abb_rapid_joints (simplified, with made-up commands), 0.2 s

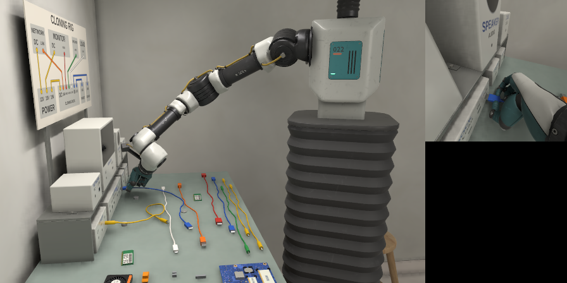R joints -25 65 62 -153 68 -19, 120 -742 23, 21 -47 -86, -90 -44 2, 4, tips 17 34 106, 19 60 108, 7 45 63, -11 43 56, -22 42 51. Torso joints 446. Base. Camera 1161 -31 470, -92 -33 -21, -33 94 0
MoveAbsJ [-25.5,64.7,61.9,-153.4,67.5,-19.4], v10, fine, tool0;
g_MoveTo 3.6;
Set_thumb [16.8,33.6,105.6];
Set_index [18.7,59.7,107.9];
Set_middle [6.7,44.8,62.6];
Set_ring [-10.6,43.1,56.0];
Set_little [-21.8,42.0,51.0];
Set_torso [445.6];
Set_base [0.0,0.0,0.0];

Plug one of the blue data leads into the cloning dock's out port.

MoveAbsJ [-26.2,64.9,62.6,-153.1,67.7,-18.8], v20, fine, tool0;
g_MoveTo 0.0;
Set_thumb [20.1,49.3,96.7];
Set_index [21.9,42.0,96.2];
Set_middle [6.6,44.7,62.7];
Set_ring [-10.2,43.7,55.5];
Set_little [-21.2,42.0,51.0];
Set_base [-0.1,0.1,0.0];
